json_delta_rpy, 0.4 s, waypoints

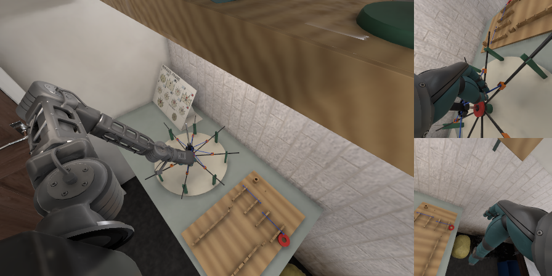R 362 -49 1300, 0 0 -100, 100 0 0, 96, tips 15 -12 123, 21 106 124, 4 106 125, -13 107 122. L 276 514 886, 15 30 -94, -93 38 -3, 0, tips 14 -39 125, 24 -53 126, 6 -55 125, -10 -41 60. Base. Camera 190 70 1641, 25 58 -78, 92 -40 0

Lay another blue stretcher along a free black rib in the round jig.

{"right": {"position": {"x": 0.1, "y": -0.1, "z": 0.3}}, "left": {"position": {"x": -0.2, "y": 0.1, "z": -1.0}, "grip": 0.05, "thumb": {"thumb_x": 0.1, "thumb_y": 3.4, "thumb_z": 0.0}, "index": {"index_x": -0.1, "index_y": -3.3, "index_z": -0.1}, "middle": {"middle_x": 0.0, "middle_y": -3.4, "middle_z": -0.1}, "ring": {"ring_x": 0.0, "ring_y": 0.0, "ring_z": -0.1}}}
